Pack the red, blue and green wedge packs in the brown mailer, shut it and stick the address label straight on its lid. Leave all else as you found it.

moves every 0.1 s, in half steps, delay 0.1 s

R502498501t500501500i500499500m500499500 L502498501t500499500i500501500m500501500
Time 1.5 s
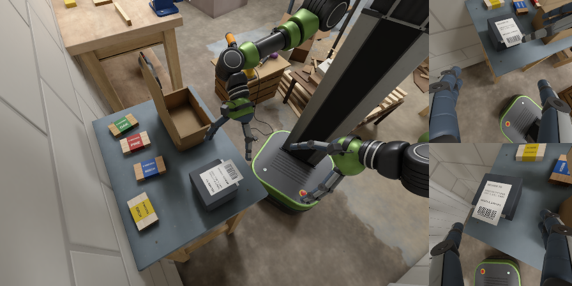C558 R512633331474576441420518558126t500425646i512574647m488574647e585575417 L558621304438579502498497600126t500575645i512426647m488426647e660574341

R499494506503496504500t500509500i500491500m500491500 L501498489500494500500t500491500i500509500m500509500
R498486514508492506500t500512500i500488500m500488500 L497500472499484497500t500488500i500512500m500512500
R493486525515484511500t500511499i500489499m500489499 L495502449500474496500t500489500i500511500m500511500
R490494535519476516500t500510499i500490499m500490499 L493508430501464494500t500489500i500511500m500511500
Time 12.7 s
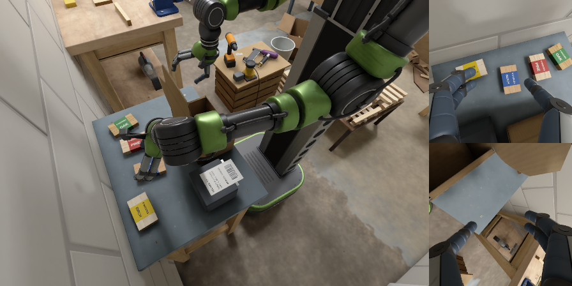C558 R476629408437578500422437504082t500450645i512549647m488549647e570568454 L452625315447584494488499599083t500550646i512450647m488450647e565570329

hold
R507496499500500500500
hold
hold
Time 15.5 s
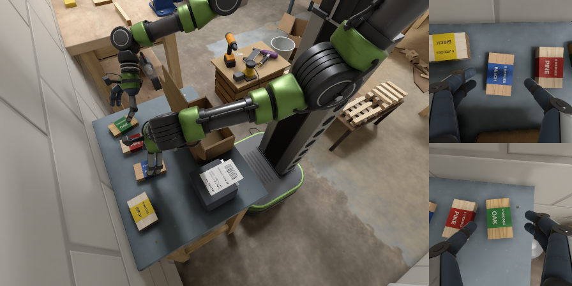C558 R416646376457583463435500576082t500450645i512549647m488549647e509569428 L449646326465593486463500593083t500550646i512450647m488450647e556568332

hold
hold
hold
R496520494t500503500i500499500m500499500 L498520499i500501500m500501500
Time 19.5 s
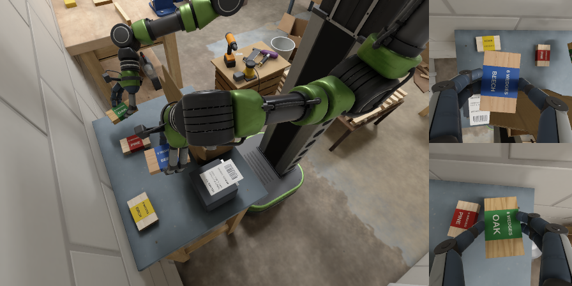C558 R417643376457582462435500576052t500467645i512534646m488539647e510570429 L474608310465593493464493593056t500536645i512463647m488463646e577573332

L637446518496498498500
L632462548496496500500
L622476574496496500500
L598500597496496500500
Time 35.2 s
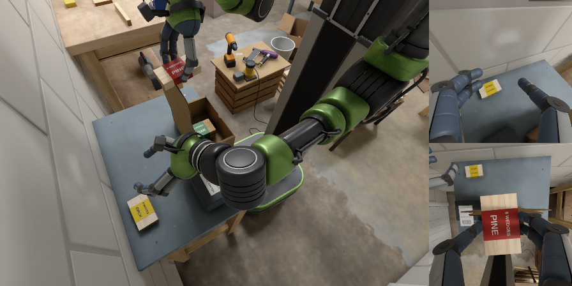C558 R481579354478596484447502585055t500464645i512536647m488536647e534574430 L464603297417556499497497600060t500539645i512462647m488462647e581574331

R579590559501504507500
R553614542499504506500
R530632525497504505500
R510642511497504505500
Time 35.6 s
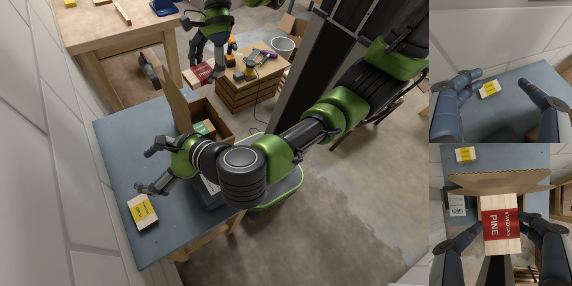C558 R495592364474596486449499586055t500464645i512536647m488536647e550573448 L464603297417556499497497600060t500539645i512462647m488462647e581574330

R497646501495504506500
R487646494495504506500
R481644489495504506500
R478642485495504506500
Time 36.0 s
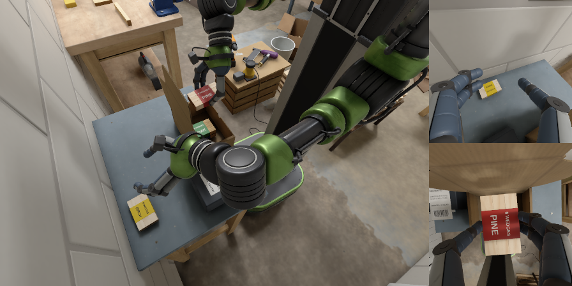C558 R495615365471594485451499587055t500464645i512536647m488536647e556571456 L464603297417556499497497600060t500539645i512462647m488462647e581574330

R478638485
R482622487496502505500
R485600491
R489574495
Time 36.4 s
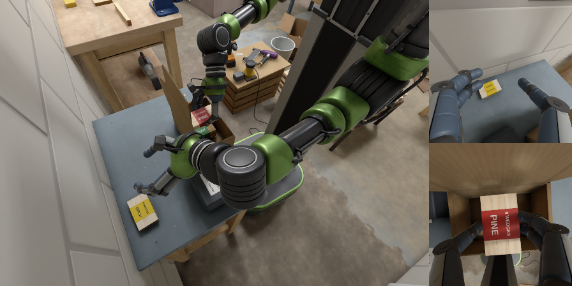C558 R491638362468593483452500588055t500464645i512536647m488536647e554572453 L464603297417556499497497600060t500539645i512462647m488462647e581574330

R493552497t500512498i500488498m500489498
R496530498499500502500t500504500i500496500m500496500
Rt500499500i500501500m500501500
R502504501t500498500i500502500m500502500
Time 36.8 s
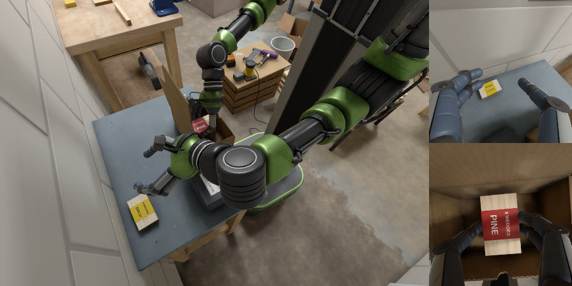C558 R489648361467593483453500588056t500463645i512537647m488537647e552573451 L464603297417556499497497600060t500539645i512462647m488462647e581574330

Rt500497500i500503500m500503500
Rt500497500i500504500m500504500
Rt500492500i500508500m500508500
Ri500506500m500506500
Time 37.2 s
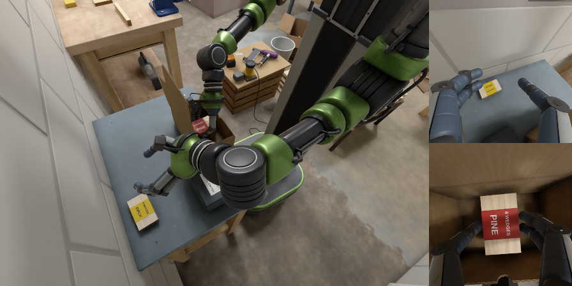C558 R489649361467593483453500588063t500460645i512540647m488540647e552573451 L464603297417556499497497600060t500539645i512462647m488462647e581574330

hold
R502500501
hold
hold
R505470504
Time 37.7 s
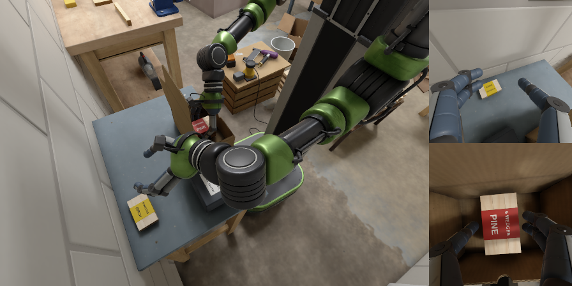C558 R490649361467593483453500588075t500453645i512545647m488545647e552573451 L464603297417556499497497600060t500539645i512462647m488462647e581574330

R509442509499502502500t500505500i500496500m500496500
R507426514499502506500i500495500m500495500
R500428520499504513500t500505500i500495500m500495500
R484452526500506520500t500501500i500499500m500499500
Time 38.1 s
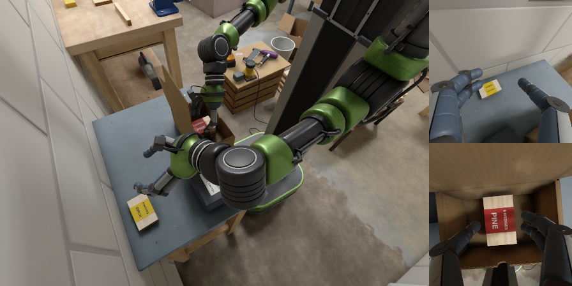C558 R490641362465592482453499588068t500457645i512542647m488542647e554572453 L464603297417556499497497600060t500539645i512462647m488462647e581574330

R470474530499510526500t500506500i500496500m500496500
R456480537499512530500t500502500i500498500m500498500
R449470543497514534500t500506500i500495500m500495500
R450460545499512535500t500499500i500499500m500499500
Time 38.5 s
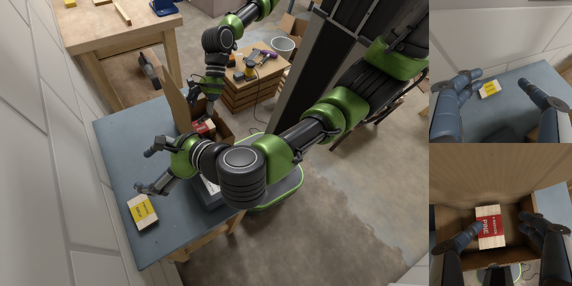C558 R485635367452586484458494591061t500461645i512539647m488539647e558570457 L464603297417556499497497600060t500539645i512462647m488462647e581574330

R456458541499512530500t500499500
R471468529501508522500
hold
R495492506
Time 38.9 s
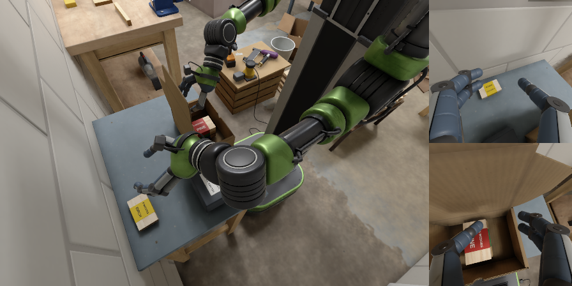C558 R478629373439578486465489593060t500461645i512538647m488538647e562569461 L464603297417556499497497600060t500539645i512462647m488462647e581574330

hold
hold
hold
B496501500
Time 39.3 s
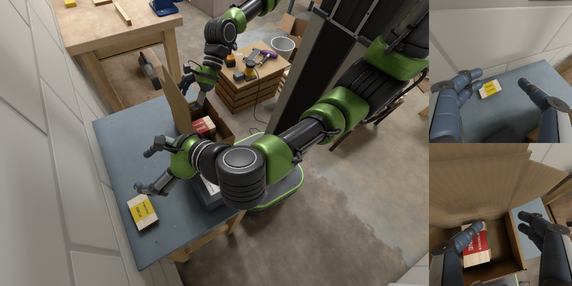C558 R477629373438577487466488593060t500461645i512538647m488538647e562568461 L464603297417556499497497600060t500539645i512462647m488462647e581574330

B486503500
B472506500
B458508500
B448510500
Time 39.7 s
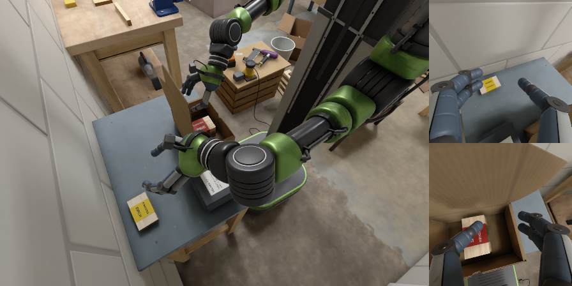C558 R483629375438578487466488593060t500461645i512538647m488538647e568568463 L470604299418557499497497600060t500539645i512462647m488462647e587574332

B442512500
B441512500
B445511500
B453510500
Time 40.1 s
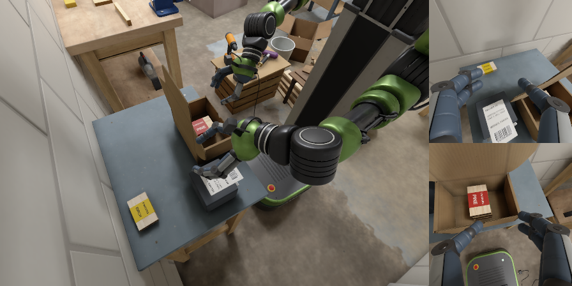C558 R510628383437577487466488593060t500461645i512538647m488538647e591568470 L497602307417556499497497600060t500539645i512462647m488462647e610574339

B464508500
B478504500
hold
hold
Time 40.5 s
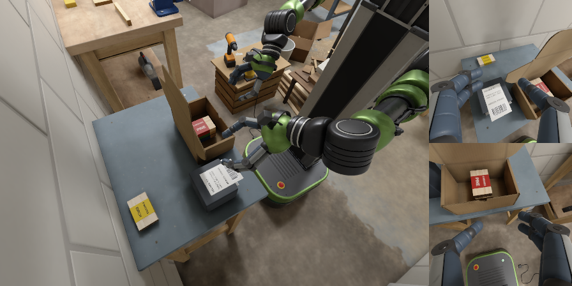C558 R523628387437577487466488593060t500461645i512538647m488538647e607568474 L510602311417555499497497600060t500539645i512462647m488462647e625574343

hold
hold
hold
hold
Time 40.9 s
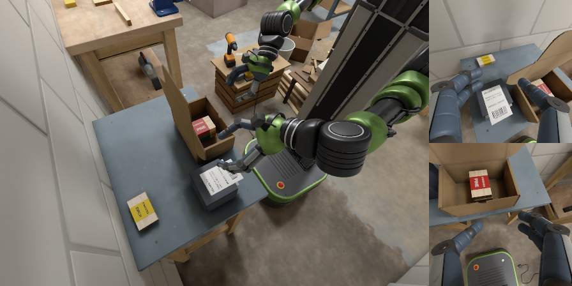C558 R521629386438577487466488593060t500461645i512538647m488538647e607568474 L507604310417556499497497600060t500539645i512462647m488462647e625574343

hold
hold
hold
hold
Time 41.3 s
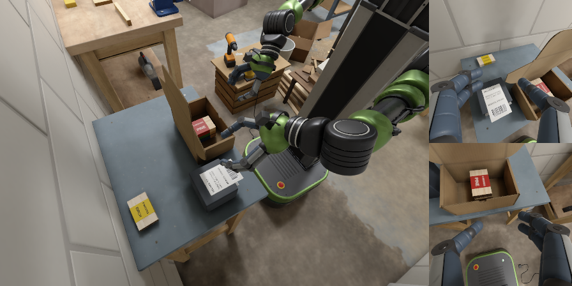C558 R522629387438577487466488593060t500461645i512538647m488538647e607568474 L509603311417556499497497600060t500539645i512462647m488462647e626574344

hold
hold
hold
R475486493499490502500 L496514522
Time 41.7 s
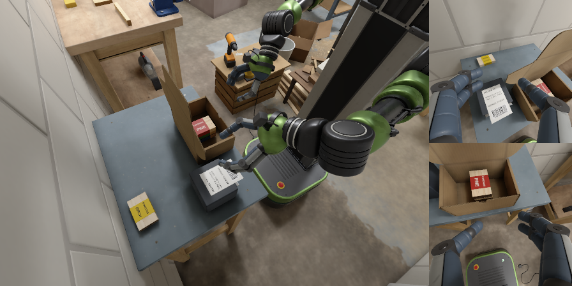C558 R522629387438577487466488593060t500461645i512538647m488538647e607568474 L508603311417556499497497600060t500539645i512462647m488462647e625574343

R441472484496480505500 L487534542
R403462477493468506500 L479552565
R378458478489460508500 L475560572
R364460489484454510500 L471554562
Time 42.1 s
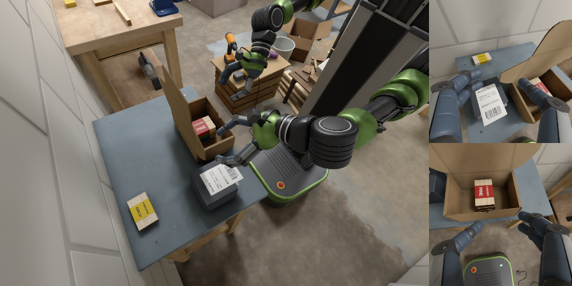C558 R512625384438576479456489589060t500461645i512538647m488538647e606570468 L506609317417556499497497600060t500539645i512462647m488462647e626574345

R359462505479454512500 L471540544
R357466522474454512500 L478524523
R359470538473456511500 L488510512
R364472551473458511500
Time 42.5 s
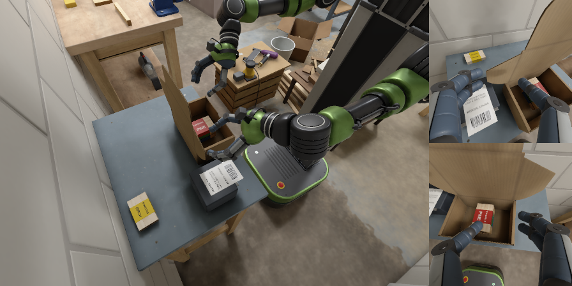C558 R490620383443569455435495576060t500461645i512538647m488538647e594574452 L501615324417556499497497600060t500539645i512462647m488462647e625574345

R372474557473460510500
R390478546479466508500
R411484529484476506500
R445490514490486502500
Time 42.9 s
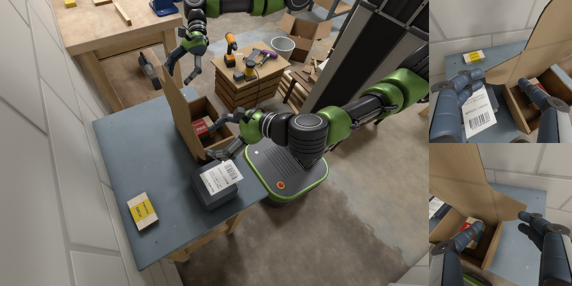C558 R469616390452558434420502560060t500461645i512538647m488538647e570574447 L501615324417556499497497600060t500539645i512462647m488462647e624574345

L504498500
hold
hold
hold
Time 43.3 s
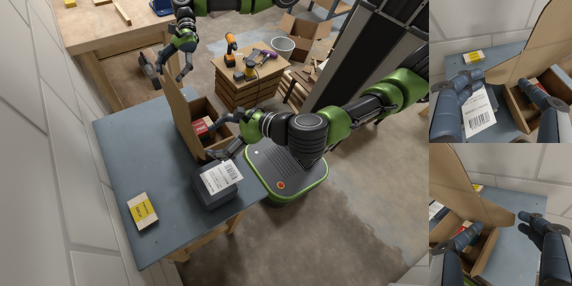C558 R464615391454556431418503557060t500461645i512538647m488538647e561572447 L501615324417556499497497600060t500539645i512462647m488462647e625574345

hold
R483508483 L477506493
R470514466 L457512489
R470514451 L444514498
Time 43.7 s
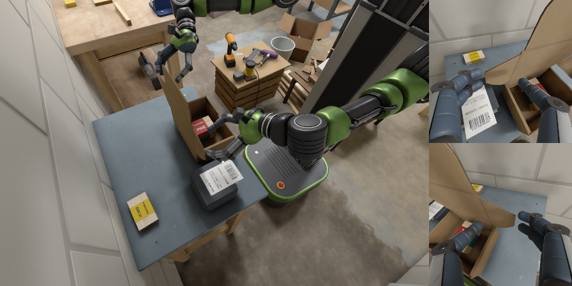C558 R463616390454556431418503557060t500461645i512538647m488538647e560572447 L499616324417556499497497600060t500539645i512462647m488462647e624574345

R481512447 L448512511
R497506450502506501500 L459506523500494500500
R507502461499514502500 L472500527500486500500
R515498476499526502500 L489496524499474502500
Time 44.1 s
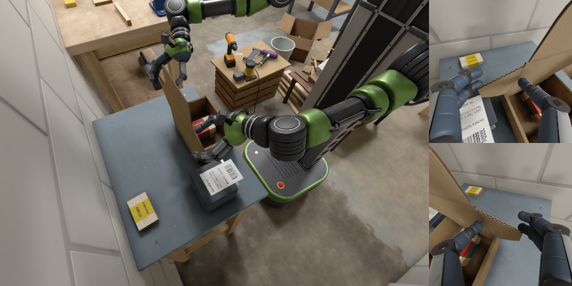C558 R459618382453556432419503558060t500461645i512538647m488538647e555570444 L491618325417556498495497600060t500539645i512462647m488462647e617572342

R518498491499538502500 L502498519499462502500
R520498500500546500500 L513500515500454500500
R522498504500552500500 L516500514500448500500
R525500503500552500500 L518502517500448500500
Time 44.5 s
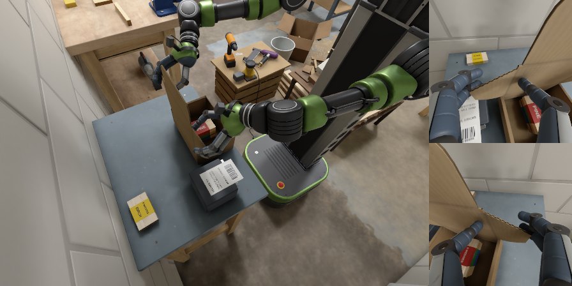C558 R462618380441556442432503573061t500461645i512538647m488540647e564573444 L490618328420556481475498597061t500539645i512462647m488460647e620573346

R530502501500550500500 L518502522499450502500
R541502497499540502500 L522502534501460503500m500502500
R551502495499526502500m500498500 L525500545501474503500t500500501
R557502491499502502500 L526502552501498503500m500503500
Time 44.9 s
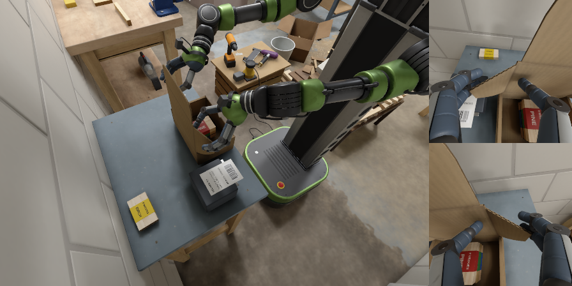C558 R466619381428556460453503588062t500461645i512538647m488541647e578574446 L493619331427556461452498587062t500539645i512462647m488459647e627574349

R559502488499480502500m500496500 L523502555500520500500
R556502484500462500500m500495499 L518502552500538500500m500505500
R550502483498454499500 L513500548500546500500m500505500
R540500481498450499500m500494499 L507498541502552501500m500506500
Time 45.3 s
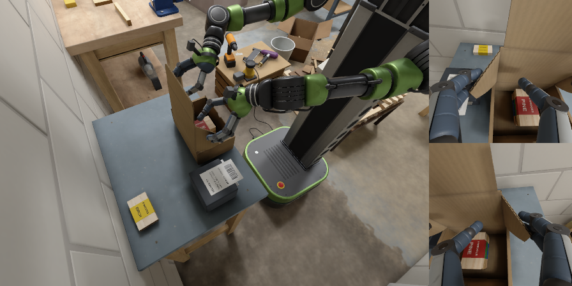C558 R475619379432556453444502583062t500460645i512538647m488541647e584575448 L497619339424556468460498592062t500540646i512462647m488459647e631575350

R531500481500448500500m500494500 L503498537501552503500
R521498483500454500500 L498496528501548503500m500506500
R512498488500460500500 L497496516500540500500m500505500
R497498512500474500500 L509498491500526500500i500503500
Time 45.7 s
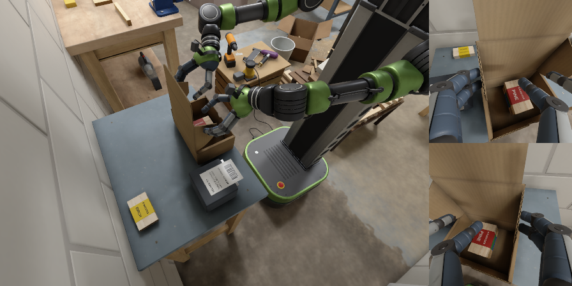C558 R480619376447556436424502565061t500460645i512541647m488537646e579575447 L497619345417556490487497599062t500540646i512459647m488463647e629575350

R486498540t500496500i500501500m500504500 L526498463
R486494562t500487500i500510499m500515500 L549496452500506500500i500505500m500498500
R497488573504496502500t500481500i500520499m500525500 L566492453497506501500
R505482560509496509500i500516500m500522499 L568492468489512506500i500501500m500498500
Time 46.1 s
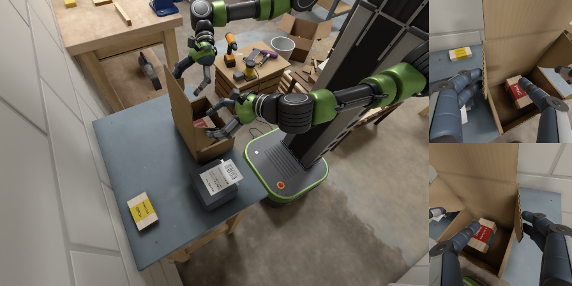C558 R478619382453556432419503558076t500452646i512546647m488545647e575574446 L501619341417556498495497600060t500540646i512462647m488463647e629574349

R511476538515492516500i500508500m500510499 L561496482480520510500i500499500m500498500
R510470511522490524500m500501500 L550500492474526514500m500499500
R504466495528488531500 L539502496469530514500
R501462483530486534500 L531502499466532515500
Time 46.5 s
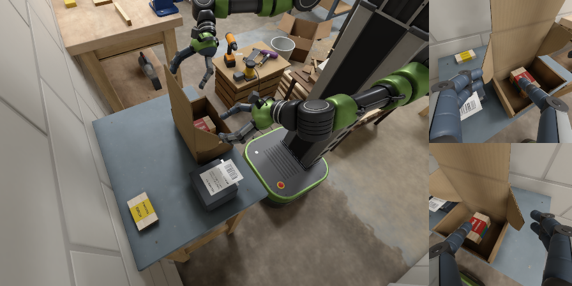C558 R480615388451557434417490554101t500441645i512558647m488560646e577574447 L510618338414551501506508599061t500540646i512462647m488462647e636575351

R501462478532486535500m500499500 L527502499464534516500
R504460478532486535500 L526500501464534516500
R507460477532486535500 L523500502464534516500
R512460475532486535500 L522500504464534516500
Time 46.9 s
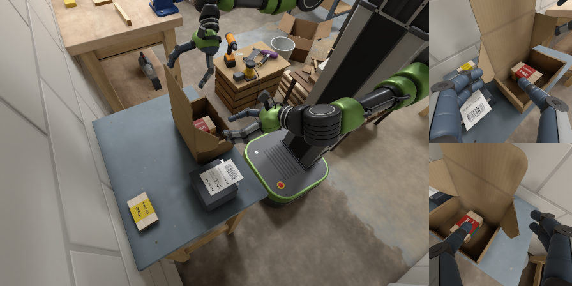C558 R479609385444558440417465544100t500441645i512558647m488558647e579575447 L514618338411544508522529593061t500540646i512462647m488462647e638575352

R513460473532486535500 L520500505464534516500
R514462471533486533500 L517502506464534516500
R513462468535486534500 L515502507465534514500
R509466467535486534500 L512502508465534514500
